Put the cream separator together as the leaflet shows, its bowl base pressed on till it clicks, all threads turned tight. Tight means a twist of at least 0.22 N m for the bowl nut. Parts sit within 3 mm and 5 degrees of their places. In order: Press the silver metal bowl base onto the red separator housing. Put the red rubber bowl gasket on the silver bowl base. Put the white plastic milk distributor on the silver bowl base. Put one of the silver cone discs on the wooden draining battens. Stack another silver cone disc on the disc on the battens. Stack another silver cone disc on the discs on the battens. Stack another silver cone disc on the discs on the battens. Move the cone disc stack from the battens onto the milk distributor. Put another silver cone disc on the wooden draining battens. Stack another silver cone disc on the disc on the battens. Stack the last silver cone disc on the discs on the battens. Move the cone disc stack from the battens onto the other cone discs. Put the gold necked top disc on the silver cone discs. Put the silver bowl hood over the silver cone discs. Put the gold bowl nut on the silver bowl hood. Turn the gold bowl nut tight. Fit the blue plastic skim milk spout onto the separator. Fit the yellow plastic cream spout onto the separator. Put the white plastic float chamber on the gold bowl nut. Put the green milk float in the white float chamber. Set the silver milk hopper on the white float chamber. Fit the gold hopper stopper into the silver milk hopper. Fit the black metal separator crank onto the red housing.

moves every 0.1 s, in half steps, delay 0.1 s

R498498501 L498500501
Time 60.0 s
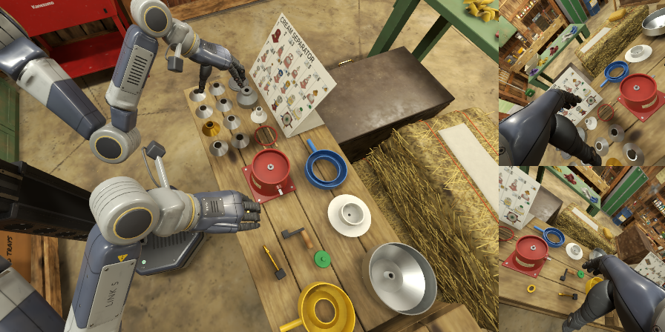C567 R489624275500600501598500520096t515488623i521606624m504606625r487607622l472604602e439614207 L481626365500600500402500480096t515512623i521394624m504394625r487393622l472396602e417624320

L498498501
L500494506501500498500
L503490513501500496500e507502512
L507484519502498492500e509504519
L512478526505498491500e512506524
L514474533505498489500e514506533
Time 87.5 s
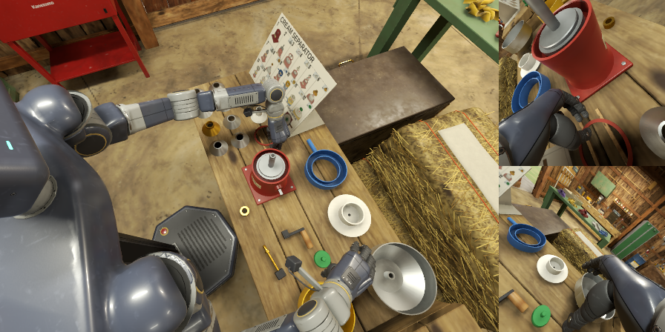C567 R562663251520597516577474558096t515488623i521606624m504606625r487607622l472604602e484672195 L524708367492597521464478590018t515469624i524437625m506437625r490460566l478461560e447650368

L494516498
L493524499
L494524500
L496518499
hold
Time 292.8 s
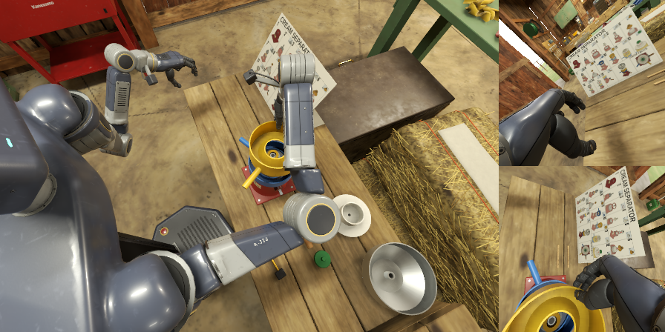C567 R524649348492592463519538590000t515540624i524554626m506554625r490542556l478541551e532618271 L441663410521597516423526442060t515491624i523416626m507416625r490460566l479461559e379679350

R500534497
R497518497
hold
hold
R501498496
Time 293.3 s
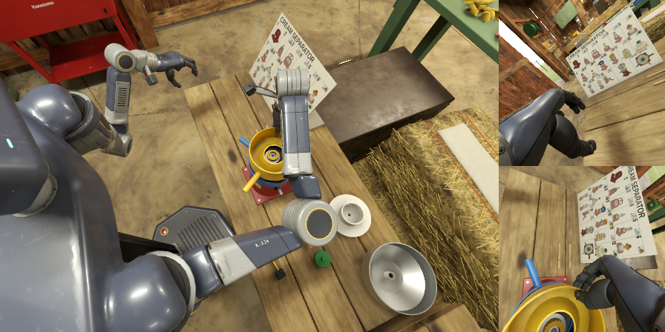C567 R523657348492593463519538591000t515540624i524554626m506554625r490542556l478541551e532623269 L441663410521597516423526442060t515491624i523416626m507416625r490460566l479461559e379679350

R501498496499500502500
R500498497
R497500497500500500500
R493504496503500500500
R492508494
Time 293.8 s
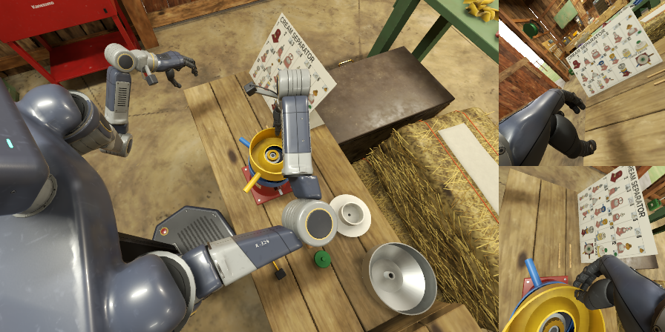C567 R523657348492593463519538591000t515540624i524554626m506554625r490542556l478541551e532623269 L441663410521597516423526442060t515491624i523416626m507416625r490460566l479461559e379679350

R497512495502500501500
R500516497
R498518499
R497512497
hold
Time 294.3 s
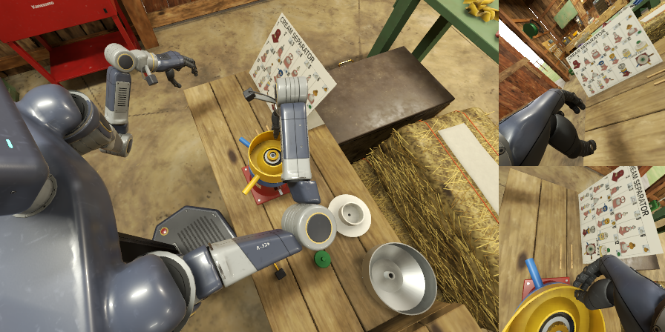C567 R523662348492593465519536591000t515540624i524554626m506554625r490542556l478541551e532626268 L441663410521597516423526442060t515491624i523416626m507416625r490460566l479461559e379679350

hold
R500498497
hold
hold
hold
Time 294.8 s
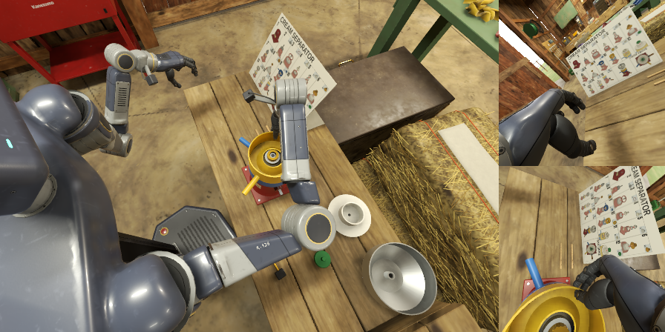C567 R523662348492593465519536591000t515540624i524554626m506554625r490542556l478541551e532627267 L441663410521597516423526442060t515491624i523416626m507416625r490460566l479461559e379679350

R500498494
hold
hold
hold
R503498497499504502500
R505498497500508500500
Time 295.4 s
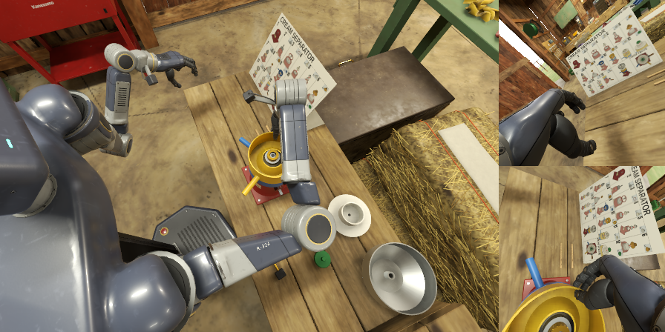C567 R523662347492593465519536591000t515540624i524554626m506554625r490542556l478541551e532627267 L441663410521597516423526442060t515491624i523416626m507416625r490460566l479461559e379679350

R505498497498508499500
R503498497498508499500
R501498498
hold
R500498497
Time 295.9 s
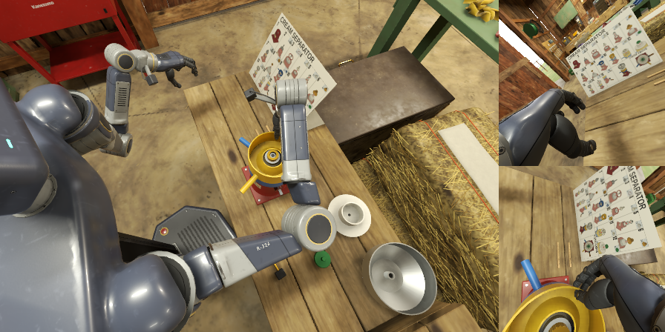C567 R524662347490593465525536590000t515540624i524554626m506554625r490542556l478541551e532627267 L441663410521597516423526442060t515491624i523416626m507416625r490460566l479461559e379679350

hold
Rt502511497i498494498m500495498r500501500
Rt501504499i499498499m500498499
Rt500499500i500501500m500501500r500499500
Rt500498500i500502500m500502500r500499500
Rt500497500i500503500m500503500
Rt500496500i500504500m500504500
R500500497t500495500i500505500m500505500r500500503l500499501
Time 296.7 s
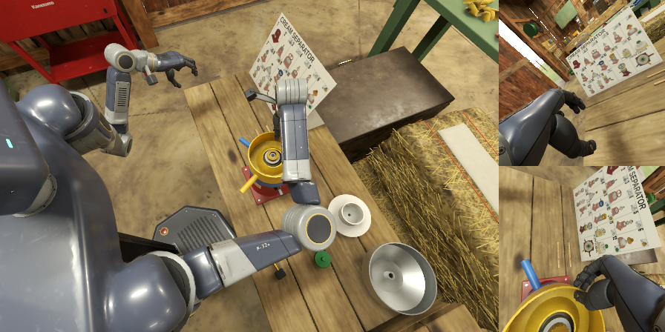C567 R524662347490593465525536590004t514538625i524556626m506556625r490542556l478541551e532627267 L441663410521597516423526442060t515491624i523416626m507416625r490460566l479461559e379679350

Rm500503500r500499504l501498505
Rt501497500r500499507l500499504
Rl500499503
R498496496r500500504l500500502
R498482496r500500502
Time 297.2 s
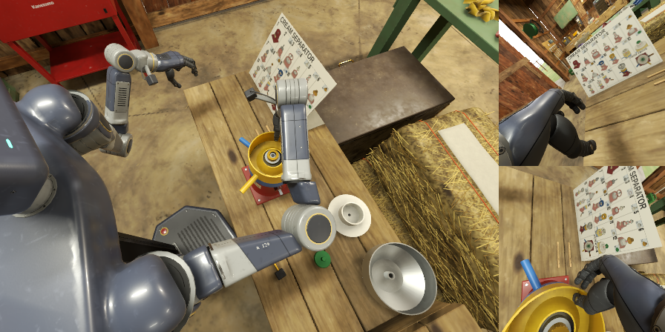C567 R524662347490593465525537590014t515532625i524561626m506561625r490540563l478540556e532627267 L441663410521597516423526442060t515491624i523416626m507416625r490460566l479461559e379679350

R501464496502500501500t500499500i499501500m500502501r500500502l501500502e503476503
R508444491503500500500e507466495
R518436479504502498500m500501500l500500502
R540456453514502496500l500500502
R562482430522502493500
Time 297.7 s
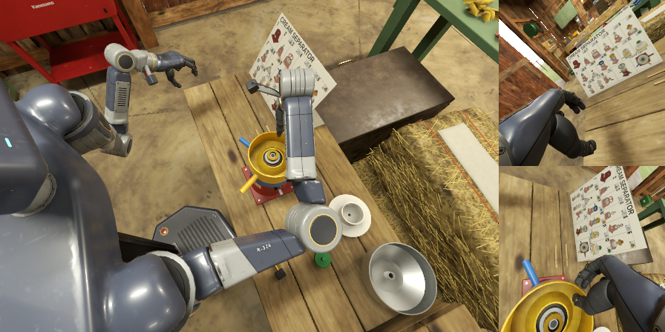C567 R526652345490594467526535590016t515531624i523562626m506562626r490540566l479539558e534621266 L441663410521597516423526442060t515491624i523416626m507416625r490460566l479461559e379679349

R574500419524504494500e521540389
R574508419524504494500e509542390
R570520423522504493500e497550395
R566532425521504494500e485558400
R562546430521504494500
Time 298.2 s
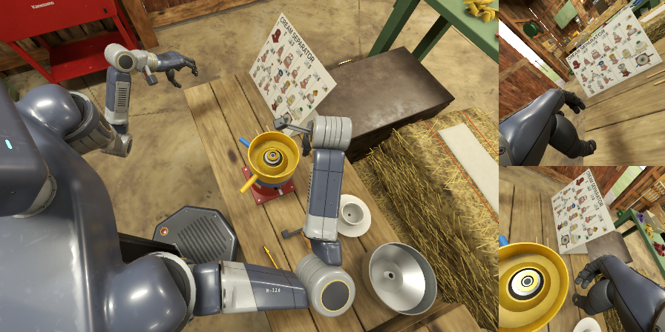C567 R545652326496599488531512594016t515531624i523562626m506562625r490540566l478539560e538631237 L441663410521597516423526442060t515491624i523416626m507416625r490460566l479461559e379679349

R560556433521504491500
R557564436521502491500
R556564437519502493500
R556566437518504491500e443560449
R556566437518504491500e443552456
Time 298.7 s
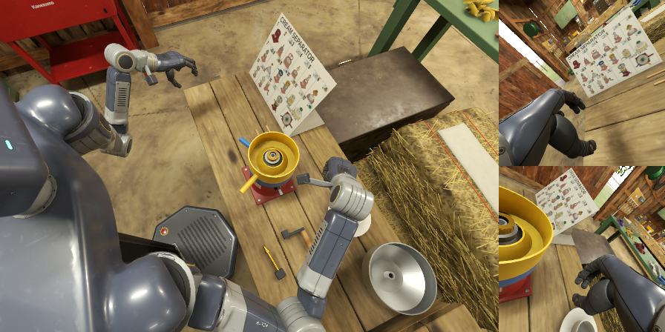C567 R563667309503600509534491594016t515531624i523562626m506562625r490540566l478539560e526651215 L441663410521597516423526442060t515491624i523416626m507416625r490460566l479461559e379679350

R555566439519502493500
R555566439518502494500
R556566437516504493500
R556564440518504491500
R552560445518502491500
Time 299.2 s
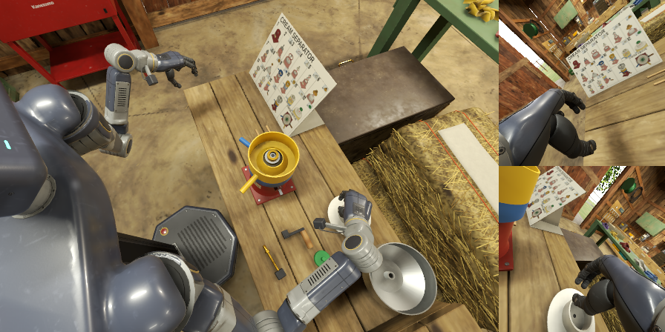C567 R579686292510596525536473589016t515531624i523562626m506562625r490540566l478539560e510665208 L441663410521597516423526442060t515491624i523416626m507416625r490460566l479461559e379679349

R546554449514502493500
R532538462510502495500
R519524477508502496500
R509510489
hold
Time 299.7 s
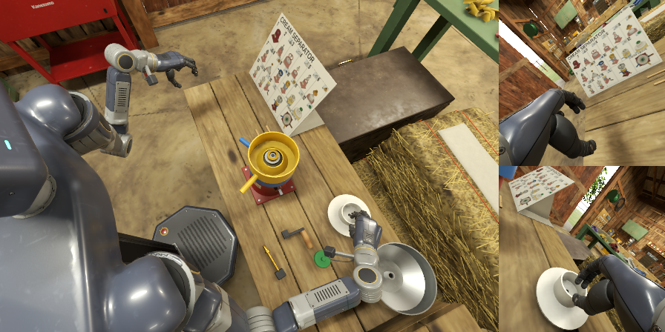C567 R590699281515591537536460584016t515531624i523562626m506562625r490540566l478539560e505670210 L441663410521597516423526442060t515491624i523416626m507416625r490460566l479461559e379679349

R498498499
Re504496493
hold
hold
hold
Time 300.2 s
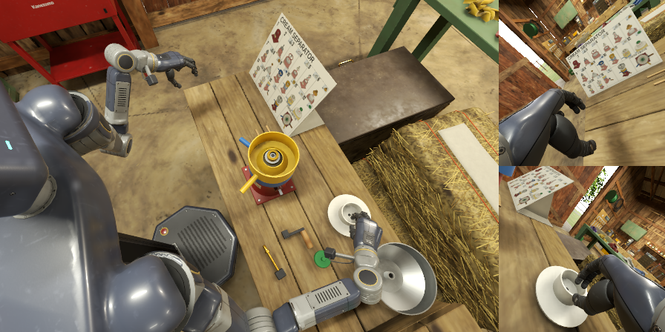C567 R591699281516591538536459584016t515531624i523562626m506562625r490540566l478539560e506670209 L441663410521597516423526442060t515491624i523416626m507416625r490460566l479461559e379679350

hold
R497498500
hold
R497498500
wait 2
R498510499
R498522499
R499532502
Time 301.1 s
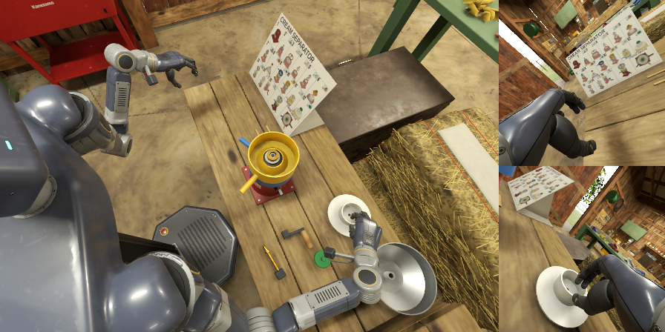C567 R590700281516591537536459584016t515531624i523562626m506562625r490540566l478539560e505670209 L441663410521597516423526442060t515491624i523416626m507416625r490460566l479461559e379679350

R499536502
R498532499
R498522499500500497500
R498512499
hold
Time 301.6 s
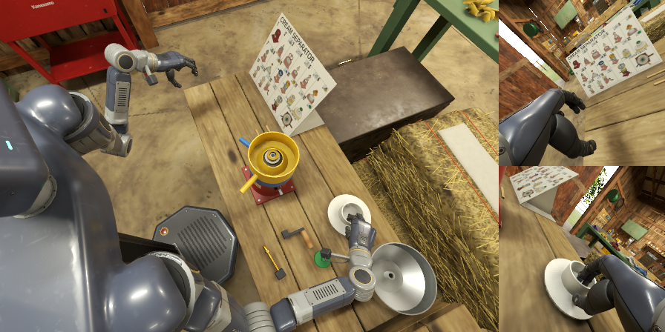C567 R590708281516591537536459584016t515531624i523562626m506562625r490540566l478539560e504672211 L441663410521597516423526442060t515491624i523416626m507416625r490460566l479461559e379679350

hold
Rt500504500i500494499m500496500
Rt500505500m500495500
Rt500505500i500494500
Rt500505500i500501500m500495500
Rt500505500i500502500m500495500
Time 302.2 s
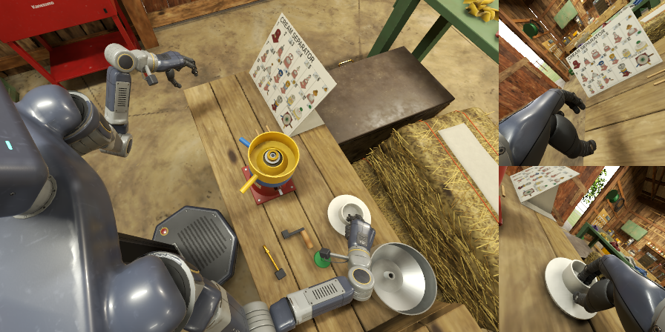C567 R590709281517591537535459584007t515536624i523557625m506558625r490540566l478539560e504672212 L441663410521597516423526442060t515491624i523416626m507416625r490460566l479461559e379679350

Rt500503500m500498500
Rt500504498i500496499m500498498l501500499
Rt501509496i499493498m500496497r500500497l501500498
Rt501512495i499492498m500494496l501500497
Rt501510497i499495499m500495498r500500497
Rt501507497i500496499m499497498r500500497l501500497
Rt501507498
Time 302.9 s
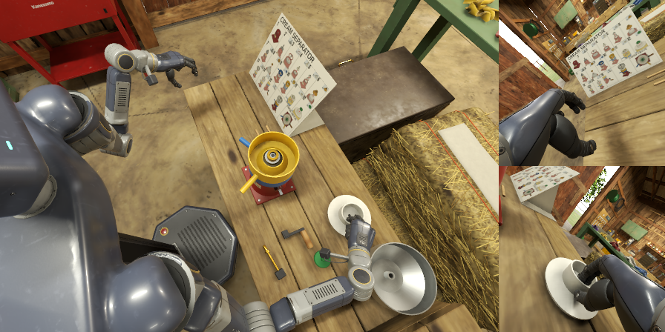C567 R591709281516591537535459584002t515539624i523556625m507556625r490540563l479539557e504672212 L441663410521597516423526442060t515491624i523416626m507416625r490460566l479461559e379679350

Rr500500497l500500498
R498496499r500500497l500500498
R497482500
R496464502r500501497l500501498
R488450505500496500500
R479442509500494500500e506486484
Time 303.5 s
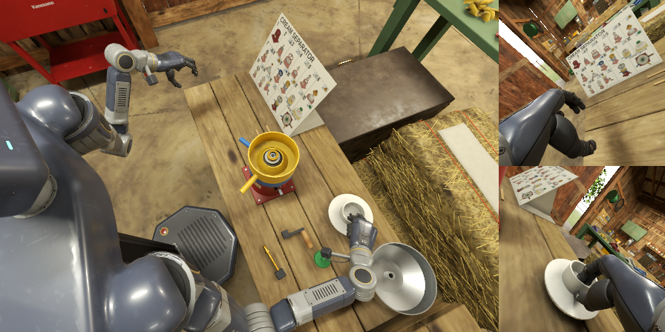C567 R590704281516591537535459584002t515538624i524556625m506556625r490541558l479540553e504672211 L441663410521597516423526442060t515491624i523416626m507416625r490460566l479461559e379679350

R469430515502492501500t501510497i499495499m500496499r500501499l500501499e504486480
R458418522502490501500t501511496i498495498m500495498e506488481
R451412524500488500500t501511496i498494498r500501499l500501499e509486484
R450408525500486500500t502512496i498493498m500494498r499501499e514480486
R450408525502486501500m500494497e520476488
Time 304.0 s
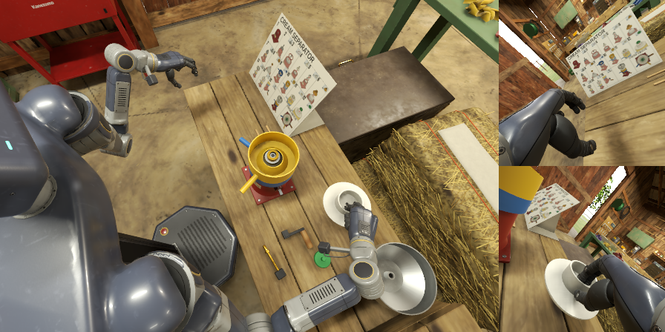C567 R580683287513591538527460587001t515539624i523555625m506556625r490542556l478541551e505668206 L441663410521597516423526442060t515491624i523416626m507416625r490460566l479461559e379679350

R451410527502488501500r500501499e523474491
R451410527500488500500e528470492
R450410525500486500500e532466493
R445412527502486501500e534466497
R440418530502484501500e533466502
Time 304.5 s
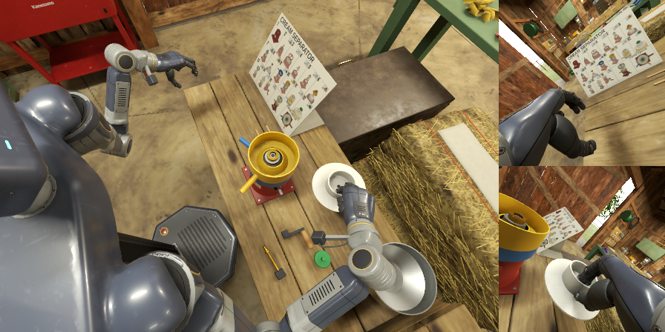C567 R566658294508592539516460590001t515539624i523555626m507555625r490543555l478542551e512660203 L441663410521597516423526442060t515491624i523416626m507416625r490460566l479461559e379679350

R431432535500482500500e529472509
R420448542500480500500e525480514
R413468547502478501500e519490518
R410484547502476501500e514496520
R407492547502476501500e513500524
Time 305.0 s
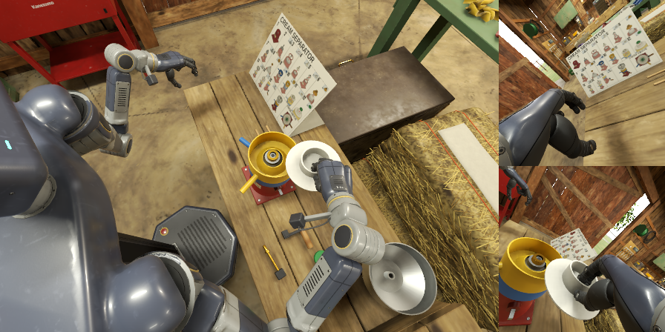C567 R544644306500592540499460592001t515539624i523555626m507555625r490543555l478542551e520654206 L441663410521597516423526442060t515491624i523416626m507416625r490460566l479461559e379679350

R410494547502476501500e515500529
R421498540500478500500
R437502531500482500500
R460510519503490500500
R479518509
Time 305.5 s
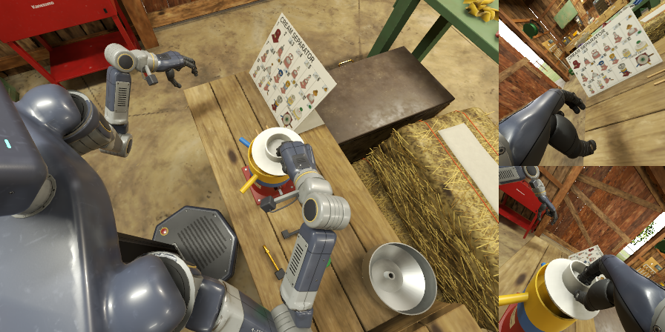C567 R523644317492592539481460590001t515539624i523555626m507555625r490543555l478542551e523653213 L441663410521597516423526442060t515491624i523416626m507416625r490460566l479461559e379679350

R490512502
Ri499494497m499496498
R500500497
hold
hold
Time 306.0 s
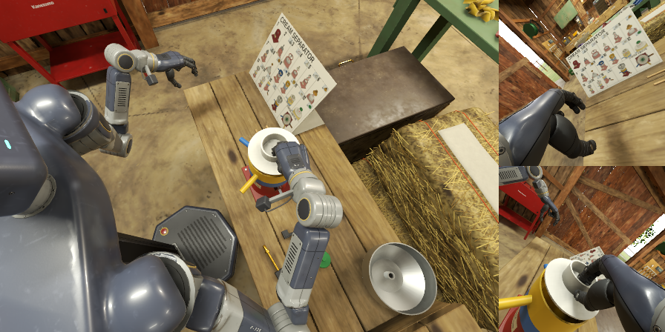C567 R522647318492591540481459589001t515539624i523555625m506555625r490543555l478542551e522656214 L441663410521597516423526442060t515491624i523416626m507416625r490460566l479461559e379679350

R500502500497500503500
R500508500498500506500
R500514500
R498516499500500503500
R498516499
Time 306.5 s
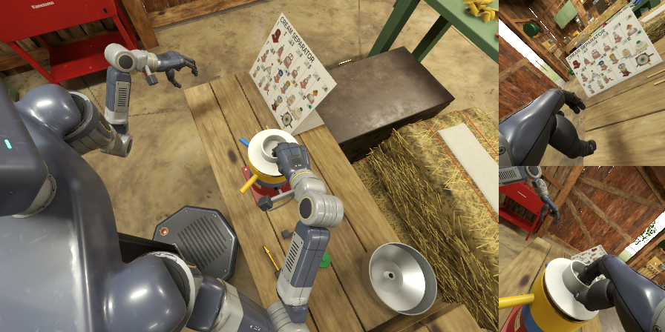C567 R522649318489592539482460590001t515539624i523555625m506555625r490543555l478542551e521657214 L441663410521597516423526442060t515491624i523416626m507416625r490460566l479461559e379679350

R498516499
hold
hold
hold
R498500499t501506498i500497499m500498499
Rt499500500i500499500m500499500
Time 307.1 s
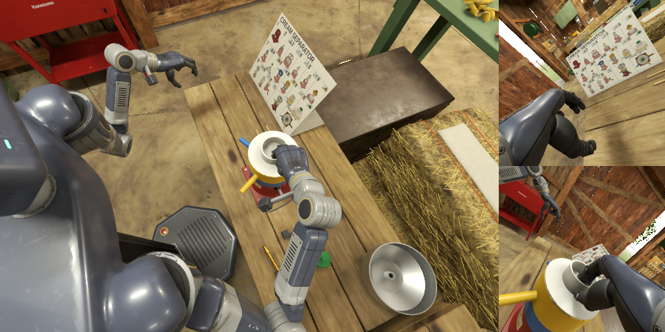C567 R522652318488592539483460590001t515539624i523555625m506555625r490543555l478542551e519659214 L441663410521597516423526442060t515491624i523416626m507416625r490460566l479461559e379679350

Rt500498500i500501500m500501500
Rt500497500i500503500m500503500
Rt500496500i500504500m500504500
Ri500504500m500504500
Rt500497500r500498502l500499502
Rt500498500i500502500r500499503l500499503
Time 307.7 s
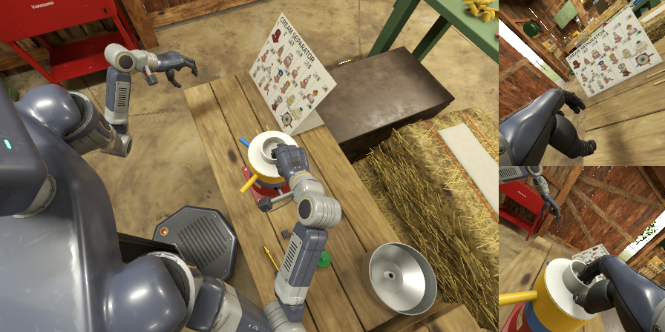C567 R522652318488591539483460590011t515534624i523560625m506560625r490543556l478542551e519659214 L441663410521597516423526442060t515491624i523416626m507416625r490460566l479461559e379679350

Rm500501500r500498507l501497504
Rt500499500l501499505
R498490499
R498474499r500500502l500500503e518478500
R505460488498500499500t500491500i500508500m500508500r500500502
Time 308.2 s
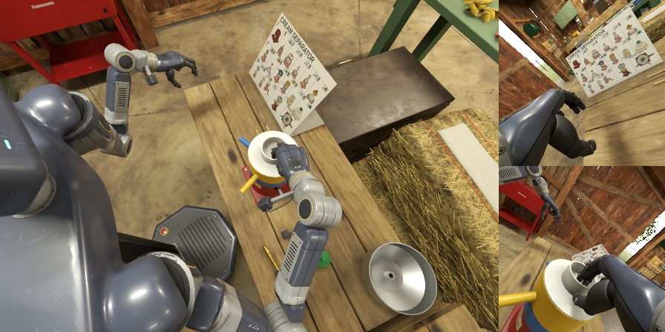C567 R522651318488591539483460590014t515532624i524561625m506562625r490540563l479540557e520659214 L441663410521597516423526442060t515491624i523416626m507416625r490460566l479461559e379679350

R517450470494500498500i500509500m500509500r500500502l500500502
R530468449491500498500r500500502
R541508433491500498500
R547542427490500497500e470512458
R544558427487498497500e468512460
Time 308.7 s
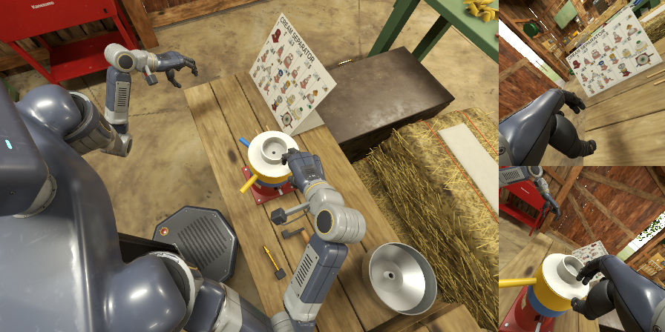C567 R530646306490594533482466592031t515524624i524570625m506570625r490540565l478539559e522652209 L441663410521597516423526442060t515491624i523416626m507416625r490460566l479461559e379679350

R543566431484498497500
R540568434485500496500
R539570436488500495500
R540570434487500497500
R540570434487500497500e476506479
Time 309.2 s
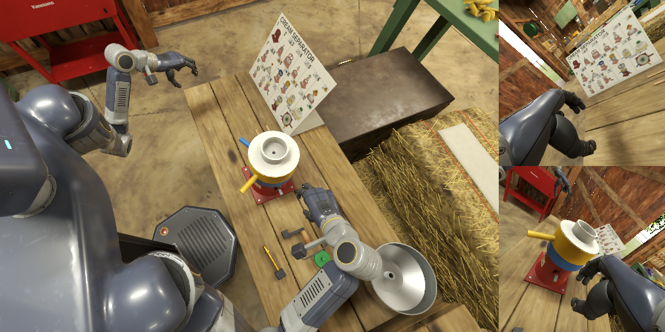C567 R542665287493597521480478595032t515524624i524570625m506570625r490540566l478539559e513658200 L441663410521597516423526442060t515491624i523416626m507416625r490460566l479461559e379679350

R540568434488500495500e478504479
R540568434488500495500e482506484
R539570436487500497500e486504488
R539570436487500497500e489500491
R540568434488500495500e492500494
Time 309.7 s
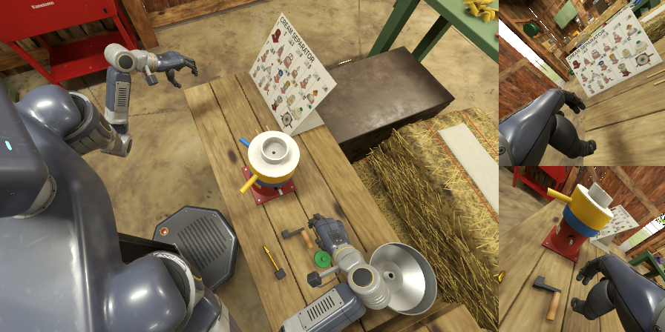C567 R553685269496599510480489597032t515524624i524570625m506570625r490540566l478539559e506660196 L441663410521597516423526442060t515491624i523416626m507416625r490460566l479461559e379679350

R539564439488500495500e497498495
R535560443490500497500
R529550454491498495500
R519534469494500498500
R510516482496500499500
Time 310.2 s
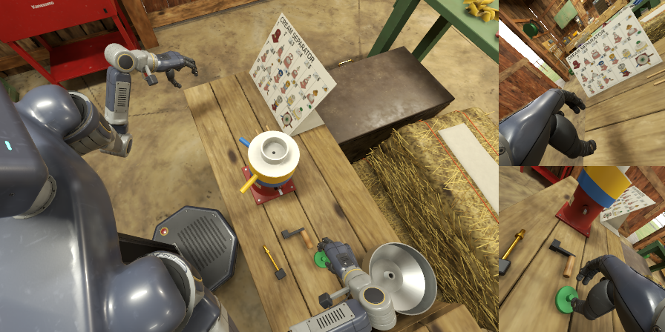C567 R563702253499600501479499598032t515524624i524570625m506570625r490540566l478539559e505660194 L441663410521597516423526442060t515491624i523416626m507416625r490460566l479461559e379679350

R504504493
R498500499
hold
hold
R500512500
